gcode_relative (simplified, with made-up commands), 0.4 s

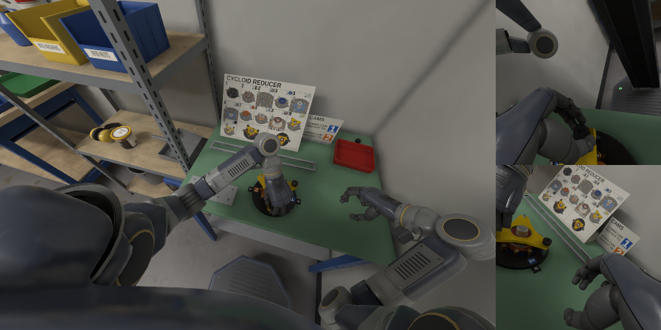R 389 -241 127, 4 26 -97, 86 48 16, 36, tips 15 21 124, 23 73 125, 6 72 125, -10 40 66, -22 39 59. L 348 -1 75, 0 0 -100, 77 64 0, 19, tips 24 -29 124, 22 -65 126, 4 -62 124, -10 -42 56, -22 -42 51. Base. Head 16 54. Camera 103 19 643, 56 16 -81, 28 -96 0

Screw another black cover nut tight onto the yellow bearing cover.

T1 G91 G1 X0.0 Y0.3 Z0.1 A0.0 B0.0 C0.0 S36.3
T2 G91 G1 X0.0 Y0.3 Z0.0 A0.0 B0.0 C0.0 S34.0
T2 M100 (thumb) -7.5 5.0 1.0
T2 M100 (index) 1.0 -5.4 0.0
T2 M100 (middle) 1.1 -7.5 1.0
T2 M100 (ring) 0.1 2.5 6.5
T2 M100 (little) 0.5 3.6 5.2
